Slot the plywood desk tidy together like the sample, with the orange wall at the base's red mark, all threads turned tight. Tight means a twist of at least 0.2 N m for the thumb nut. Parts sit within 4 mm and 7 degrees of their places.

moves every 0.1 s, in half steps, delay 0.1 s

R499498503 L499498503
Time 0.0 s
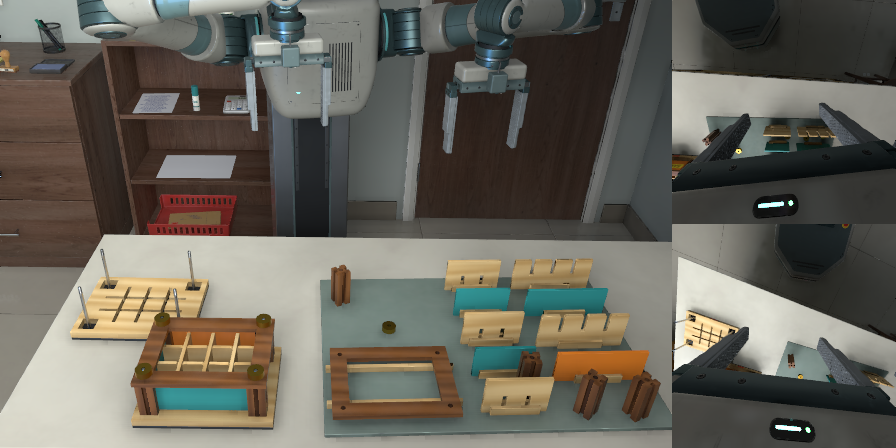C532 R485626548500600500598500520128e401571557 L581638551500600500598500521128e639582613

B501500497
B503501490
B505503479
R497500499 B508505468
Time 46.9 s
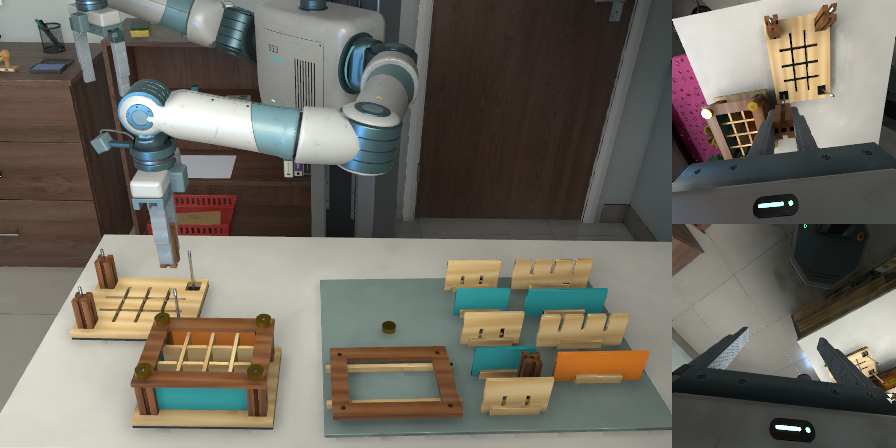C532 R379626601500600500577500436128e344579675 L437660479500600500502500600027e520606487

L503558501
L503552501
L501542502
L501526502498500501500
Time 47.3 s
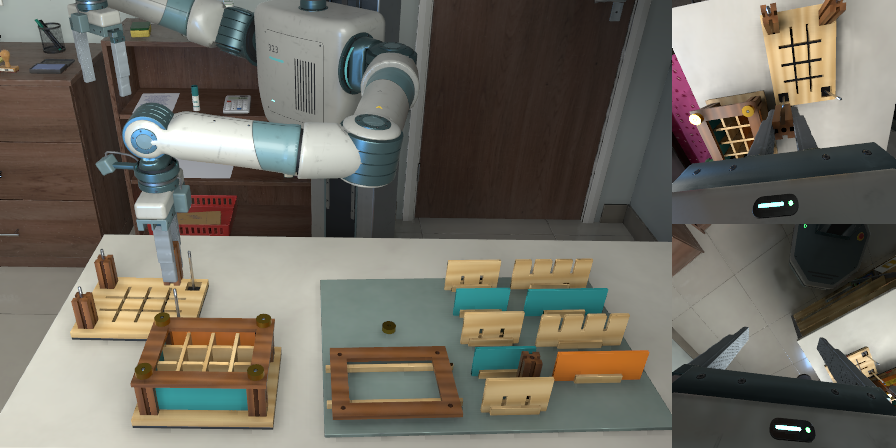C532 R379626600500600500577500436128e344579675 L437669479500600500502500600027e521611487

L501518502
L503514501
L503514501
L503514501
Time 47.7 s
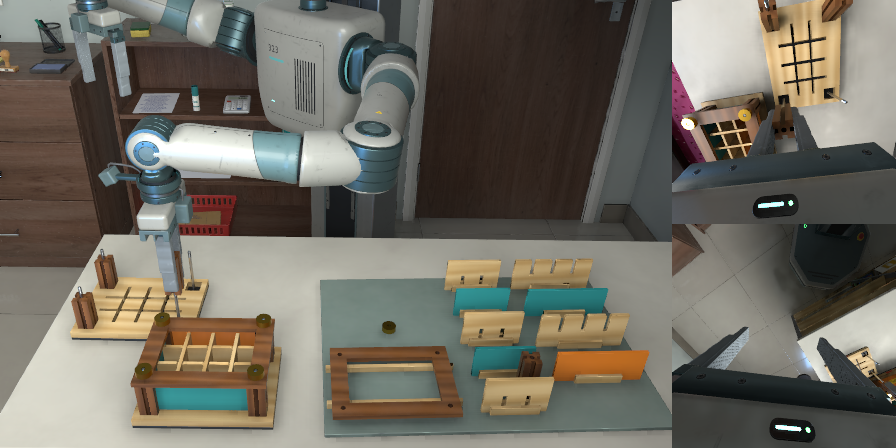C532 R379626600500600500577500436128e344579675 L437673479500600500502500600027e522613487

L501514502
L501514502
L501512502
hold
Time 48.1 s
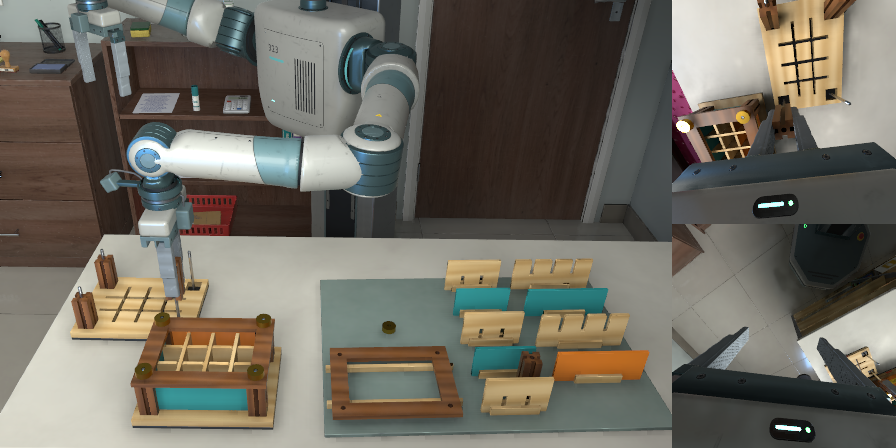C532 R379626600500600500577500436128e344579675 L437675479500600500502500600027e522614487

hold
hold
L503520501500498500500
L501542502
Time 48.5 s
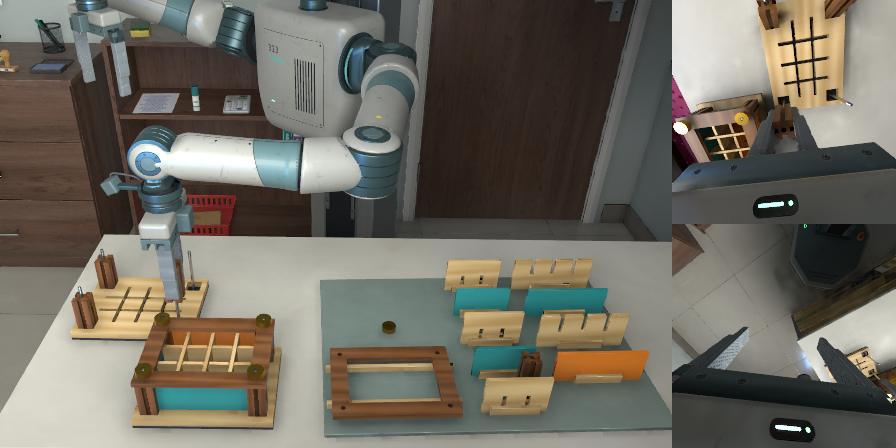C532 R379626601500600500577500436128e344579675 L437678479500600500502500600027e522615487

L503562501
L501566502
L501560502
L501548502
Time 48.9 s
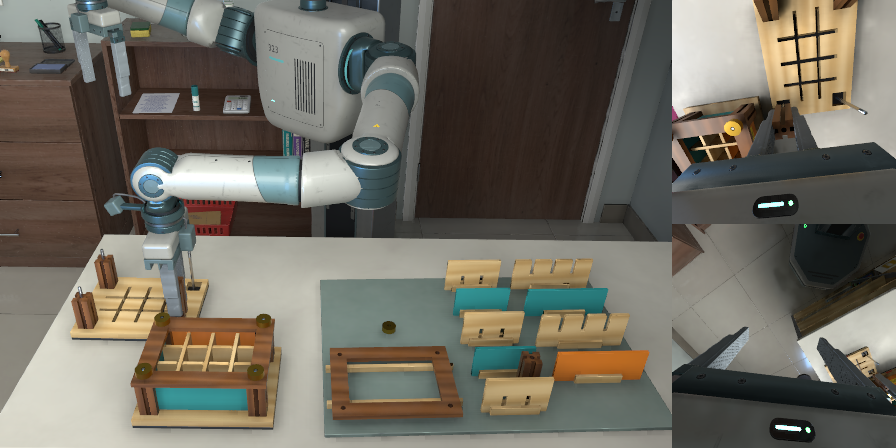C532 R379626600500600500577500436128e344579675 L437689479501600500501500600027e521621487

L503530501
L503516501
L503510501
L501508502
